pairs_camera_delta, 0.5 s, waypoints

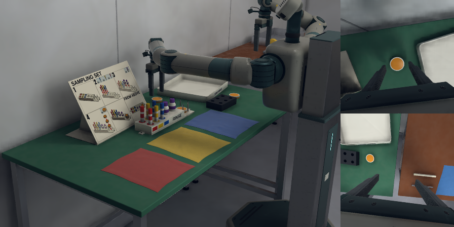R 521 -379 2732, -1 93 37, 62 -28 74, 128. L -74 -119 2614, 0 93 36, 58 -29 76, 79. Base. Camera 899, 1 -93 -36

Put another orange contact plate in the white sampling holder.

R: position x=+0 y=+0 z=+0 rotation rx=-0.1 ry=+0.2 rz=-0.1 | L: position x=+0 y=+40 z=+16 rotation rx=-0.1 ry=-0.2 rz=+0.4 | base forward=+0 left=+0 turn_left=+0.0
